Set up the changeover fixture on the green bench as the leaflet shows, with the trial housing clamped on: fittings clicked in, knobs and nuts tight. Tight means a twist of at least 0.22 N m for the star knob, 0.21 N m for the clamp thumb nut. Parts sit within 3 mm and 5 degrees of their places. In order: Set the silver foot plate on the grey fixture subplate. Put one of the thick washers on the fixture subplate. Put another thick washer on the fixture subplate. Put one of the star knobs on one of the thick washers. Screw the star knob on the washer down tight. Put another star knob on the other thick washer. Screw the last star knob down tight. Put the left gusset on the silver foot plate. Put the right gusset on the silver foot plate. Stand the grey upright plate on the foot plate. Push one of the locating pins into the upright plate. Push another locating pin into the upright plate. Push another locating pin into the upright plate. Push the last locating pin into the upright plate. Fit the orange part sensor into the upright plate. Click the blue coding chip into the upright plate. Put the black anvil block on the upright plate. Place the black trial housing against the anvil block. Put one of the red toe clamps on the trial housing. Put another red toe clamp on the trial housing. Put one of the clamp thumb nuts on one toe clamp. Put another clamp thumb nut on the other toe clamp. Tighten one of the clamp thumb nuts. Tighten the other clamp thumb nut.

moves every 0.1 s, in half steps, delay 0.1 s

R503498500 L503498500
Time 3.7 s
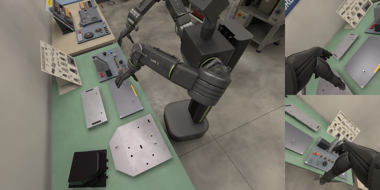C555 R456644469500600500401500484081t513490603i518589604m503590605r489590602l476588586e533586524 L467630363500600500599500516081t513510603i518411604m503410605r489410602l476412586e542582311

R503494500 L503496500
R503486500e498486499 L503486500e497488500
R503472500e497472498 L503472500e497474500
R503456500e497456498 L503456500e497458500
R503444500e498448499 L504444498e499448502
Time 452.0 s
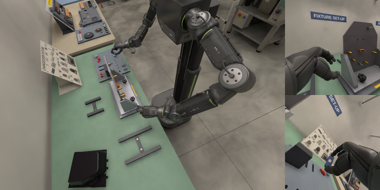C555 R427665473432573504428434480019t514518604i515560605m505538553r491536547l482535542e500644548 L482665343444562556583546532030t512482604i520439606m505439606r492466555l482467550e576596329

R532480444530466514500
R531482446531466512500
R529480445532466513500
R529480445532464513500e470492494
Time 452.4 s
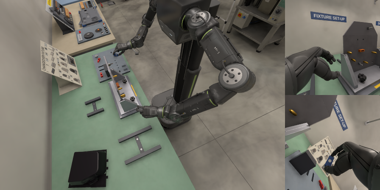C555 R432661463426567502439435455019t514518604i515560605m505538553r491536547l482535542e498644547 L482665343444562556583546532030t512482604i520439606m505439606r492466555l482467550e576596329

R524484456525472510500e473492496
R516490474514482505500e481494499
hold
Rt503517496i500483495
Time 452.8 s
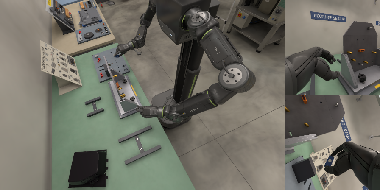C555 R435659456422563500450439438019t514518604i515560605m505538553r491536547l482535542e494644546 L482665343444562556583546532030t512482604i520439606m505439606r492466555l482467550e576596329

Rt503510498i499490497
Rt502510498i499490498
R500500503t500510498
Rt499510498
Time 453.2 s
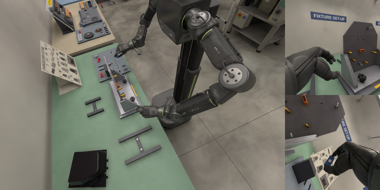C555 R435659456422563500451439438020t517517604i512561605m505538553r491536547l482535542e493644546 L482665343444562556583546532030t512482604i520439606m505439606r492466556l482467550e576596329

hold
R499500504
Rt498510498i502489498
hold
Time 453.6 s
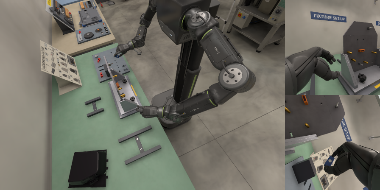C555 R435659456422563500451439438020t516517604i512561605m505538553r491536547l482535542e493643546 L482665343444562556583546532030t512482604i520439606m505439606r492466555l482467550e576596329

hold
R503498500502498501500
R512496484511488505500
R519492467520478509500
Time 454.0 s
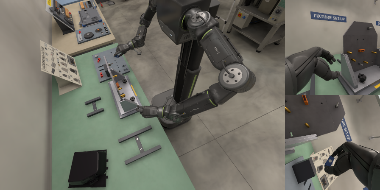C555 R435659456422563499451439437020t515517604i512561605m505538553r491536547l482535542e493643546 L482665343444562556583546532030t512482604i520439606m505439606r492466555l482467550e576596329

R525496454528470512500
R527502448531466512500
R524512449532466513500t499513498i502486497
R521520449531466512500t499516497i502483496
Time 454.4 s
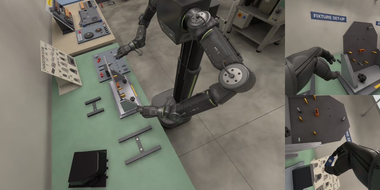C555 R439658448418558496467447422020t514517604i512561605m505538553r491536547l482535542e490644544 L482665343444562556583546532030t512482604i520439606m505439606r492466556l482467550e576596329

R519530449531464512500t500519495i503481494
R519538449531464512500t501522494i503479493
R519540449532464513500t502524493i504477492
R518542451532464513500t502525492i504476491
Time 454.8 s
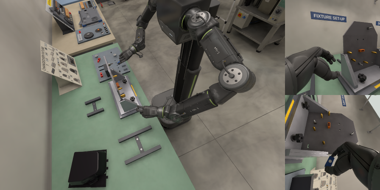C555 R442663439416553490487461409019t513517604i513560605m505538553r491536547l482535542e486644541 L482665343444562556583546532030t512482604i520439606m505439606r492466555l482467550e576596329

R518542451532464513500e460494469
R518544451531464512500i501476491e459492468
R518544451531466512500e457492464
R515542452531466512500
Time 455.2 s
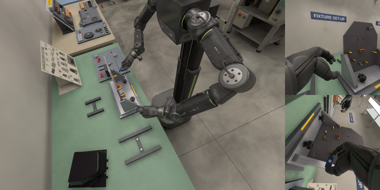C555 R445671430414548482509479403019t512517604i514560605m505538553r491536547l482535542e481644536 L482665343444562556583546532030t512482604i520439606m505439606r492466555l482467550e576596329

R515542452531466512500
R512542452531466512500
R498544462526472509500
R479546471518480506500
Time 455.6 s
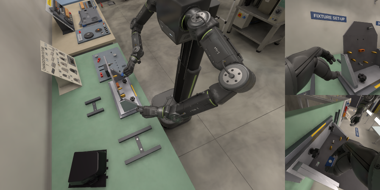C555 R447678421415546474528498404019t513517604i512559605m505538553r491536547l482535542e474643529 L482665343444562556583546532030t512482604i520439606m505439606r492466555l482467550e576596329

R463546483510488503500
R454544492
R456536496503502500500
R462526498500510500500
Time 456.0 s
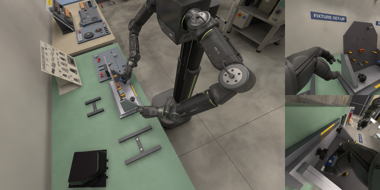C555 R441686418416546471534505406019t513517604i512559605m505538553r491536547l482535542e470642524 L482665343444562556583546532030t512482604i520439606m505439606r492466556l482467550e576596329

R472514498500514500500
R481508499500518500500t502522494i504480494
R487504501t501520495i503482495
Rt501511498i502490498
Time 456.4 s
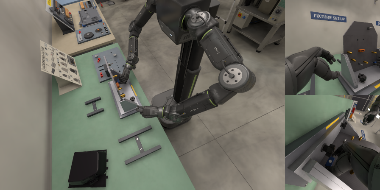C555 R436689417414546478527505404019t513517604i513560605m505538553r491536547l482535542e471644520 L482665343444562556583546532030t512482604i520439606m505439606r492466556l482467550e576596329

Ri501490498
hold
hold
hold
